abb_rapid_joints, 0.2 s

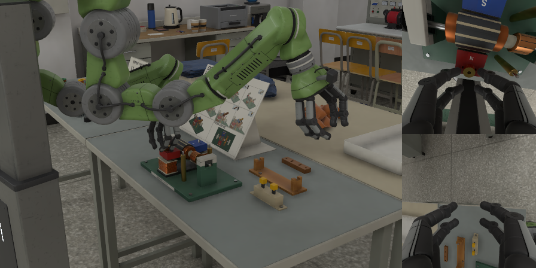R joints 55 -7 85 55 129 137 -94, 374 -614 1121, 25 -35 -90, -94 15 -32, 41, tips 19 -29 147, 18 29 147, -18 29 147, -18 -29 147. L joints -32 -22 70 63 78 -163 -164, 367 -9 916, -15 0 -99, -3 -100 0, 29, tips 18 23 147, 18 -23 147, -18 -17 146, -18 18 146. Torso joints 749. Base. Camera -551 -1173 1488, 64 69 -34, 72 -69 -2
T_ROB_R: MoveAbsJ [55.0,-7.5,85.2,55.2,128.8,136.5,-94.4], vmax, fine, tool0;
T_ROB_R: g_MoveTo 41.4;
T_ROB_R: Set_thumb [18.5,-28.7,146.5];
T_ROB_R: Set_index [18.4,28.6,146.5];
T_ROB_R: Set_middle [-18.4,28.7,146.5];
T_ROB_R: Set_ring [-18.4,-28.8,146.6];
T_ROB_L: MoveAbsJ [-32.4,-22.1,69.6,63.1,78.4,-162.9,-164.0], vmax, fine, tool0;
T_ROB_L: g_MoveTo 29.3;
T_ROB_L: Set_thumb [18.3,22.7,146.7];
T_ROB_L: Set_index [18.4,-22.5,146.8];
T_ROB_L: Set_middle [-18.4,-17.4,145.5];
T_ROB_L: Set_ring [-18.4,18.0,145.8];
Set_torso [748.6];
Set_base [0.0,0.0,0.0];

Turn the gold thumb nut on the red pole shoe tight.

T_ROB_R: g_MoveTo 41.6;
T_ROB_R: Set_thumb [18.5,-28.0,146.5];
T_ROB_R: Set_index [18.4,29.0,146.6];
T_ROB_R: Set_middle [-18.4,28.9,146.6];
T_ROB_R: Set_ring [-18.4,-29.1,146.7];
T_ROB_L: MoveAbsJ [-31.4,-24.9,72.5,62.6,72.3,-152.8,-145.9], vmax, fine, tool0;
T_ROB_L: g_MoveTo 28.3;
T_ROB_L: Set_thumb [18.3,22.8,146.3];
T_ROB_L: Set_index [18.4,-22.0,146.5];
T_ROB_L: Set_middle [-18.4,-21.7,146.4];
T_ROB_L: Set_ring [-18.4,20.9,146.4];
Set_base [-0.1,-0.1,0.0];
